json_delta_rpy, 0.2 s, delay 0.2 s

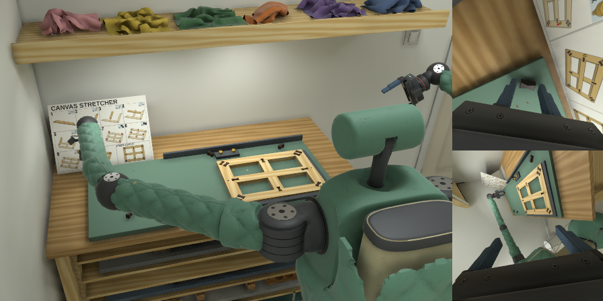R 631 -418 361, 3 86 -50, -10 -50 -86, 110. L 910 750 50, -1 0 -100, 79 -62 -1, 44. Base. Camera -743 615 1168, 81 -22 -55, -25 -97 0

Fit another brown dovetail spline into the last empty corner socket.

{"left": {"position": {"x": -0.1, "y": 0.1, "z": 0.0}, "rotation": {"roll": -0.3, "pitch": -0.3, "yaw": 0.0}, "grip": 0.16}}
